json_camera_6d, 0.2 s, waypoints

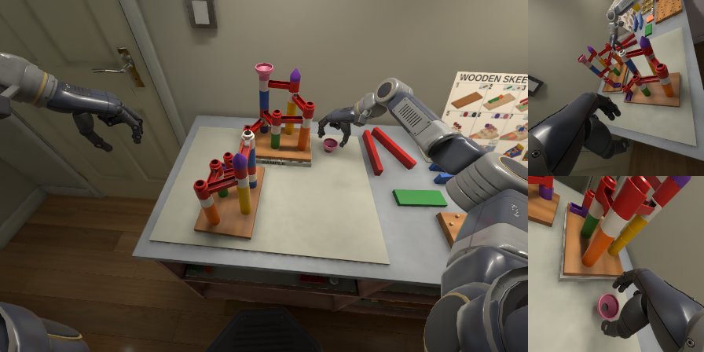R 240 -133 757, 0 62 78, -74 -52 41, 64, tips 15 7 124, 24 86 126, 6 86 125, -10 40 66, -21 39 60. L -317 -77 476, 0 62 79, -84 43 -34, 43, tips 15 -18 124, 24 -75 125, 6 -76 125, -10 -40 66, -22 -39 60. Base. Camera 1397, 0 -62 -78
{"right": {"position": [0.240, -0.133, 0.757], "rotation": [-0.668, 0.583, -0.462, -0.744, -0.524, 0.414], "gripper": 0.064, "thumb": [0.015, 0.007, 0.124], "index": [0.024, 0.086, 0.126], "middle": [0.006, 0.086, 0.125], "ring": [-0.010, 0.040, 0.066], "little": [-0.021, 0.039, 0.060]}, "left": {"position": [-0.317, -0.077, 0.476], "rotation": [0.545, 0.662, -0.515, -0.839, 0.427, -0.339], "gripper": 0.043, "thumb": [0.015, -0.018, 0.124], "index": [0.024, -0.075, 0.125], "middle": [0.006, -0.076, 0.125], "ring": [-0.010, -0.040, 0.066], "little": [-0.022, -0.039, 0.060]}, "base": [0.000, 0.000, 0.000]}

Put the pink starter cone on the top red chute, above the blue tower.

{"right": {"position": [0.240, -0.124, 0.769], "rotation": [-0.668, 0.583, -0.462, -0.744, -0.524, 0.414], "gripper": 0.059, "thumb": [0.015, 0.012, 0.124], "index": [0.024, 0.084, 0.125], "middle": [0.006, 0.084, 0.125], "ring": [-0.010, 0.041, 0.065], "little": [-0.021, 0.039, 0.060]}, "left": {"position": [-0.317, -0.077, 0.476], "rotation": [0.545, 0.661, -0.516, -0.838, 0.427, -0.339], "gripper": 0.043, "thumb": [0.015, -0.018, 0.124], "index": [0.024, -0.076, 0.126], "middle": [0.006, -0.076, 0.125], "ring": [-0.010, -0.040, 0.066], "little": [-0.021, -0.039, 0.059]}, "base": [0.000, 0.000, 0.000]}
